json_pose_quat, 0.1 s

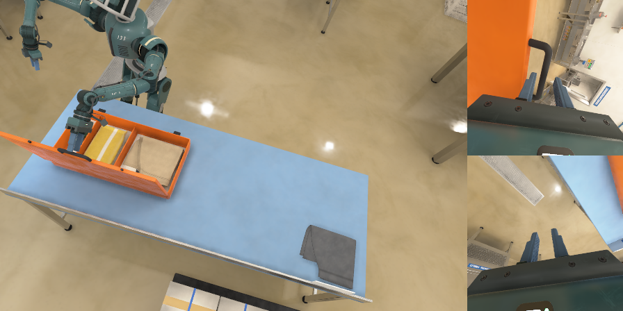R 487 -274 271, 26 -3 -97, 13 99 0, 26. L 713 473 517, 77 35 -53, 49 21 85, 35. Base. Camera 861 1225 1599, -45 -21 -87, -62 77 14
{"right": {"position": [0.487, -0.274, 0.271], "rotation": [0.132, 0.063, 0.989, -0.009], "gripper": 0.026}, "left": {"position": [0.713, 0.473, 0.517], "rotation": [0.263, 0.479, 0.732, 0.408], "gripper": 0.035}, "base": [0.000, 0.000, 0.000]}

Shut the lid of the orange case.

{"left": {"position": [0.721, 0.478, 0.510]}}
